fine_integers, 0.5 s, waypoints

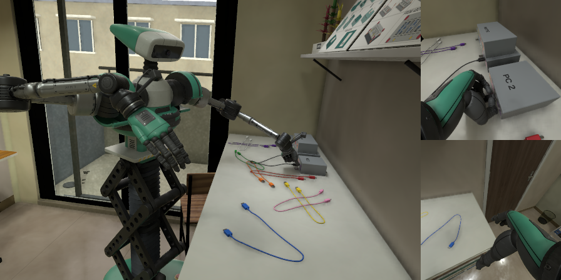R 416 -336 321, 15 44 -88, 94 -34 -1, 96, tips 15 -12 123, 21 106 124, 4 106 125, -13 107 122, -28 104 102. L 516 585 31, 48 24 -85, 47 -88 1, 3, tips 18 -33 106, 18 -60 108, 6 -43 68, -10 -41 61, -21 -40 55. Base. Camera 851 -860 568, -50 81 -29, 84 54 5
41588,-33596,32082,-22908,-16112,-5672,9600,1496,-1204,12306,2110,10565,12424,396,10633,12532,-1254,10669,12162,-2814,10436,10223,51612,58502,3081,-28211,-7048,-8166,317,1758,-3322,10598,1810,-5960,10793,601,-4318,6802,-963,-4100,6109,-2101,-3967,5535,0,0,0

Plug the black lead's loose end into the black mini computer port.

41591,-33590,32084,-22908,-16113,-5672,9600,1492,-1200,12307,2112,10562,12425,393,10631,12533,-1256,10666,12164,-2815,10434,10224,47402,57199,3120,-28502,-6596,-7719,88,1761,-3418,10511,1830,-5648,10644,598,-4329,6827,-969,-4101,6109,-2064,-3967,5544,4,-4,-4
